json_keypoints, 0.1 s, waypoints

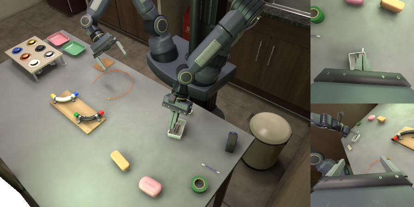R 413 -106 165, 7 87 -50, 85 -31 -43, 110. L 438 294 56, 47 12 -88, 26 -97 0, 1. Camera 874 746 901, -41 -52 -75, -73 68 -7
{"right": {"points": [404.8, -210.0, 224.6, 358.3, -85.8, 192.6, 468.6, -126.6, 137.3]}, "left": {"points": [382.5, 278.7, 161.4, 441.2, 283.5, 56.3, 435.7, 303.9, 56.2]}}

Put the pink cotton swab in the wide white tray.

{"right": {"points": [404.5, -209.8, 224.2, 357.9, -85.6, 192.2, 468.3, -126.4, 137.1]}, "left": {"points": [366.8, 271.8, 159.5, 422.9, 288.0, 54.2, 414.2, 306.2, 54.3]}}
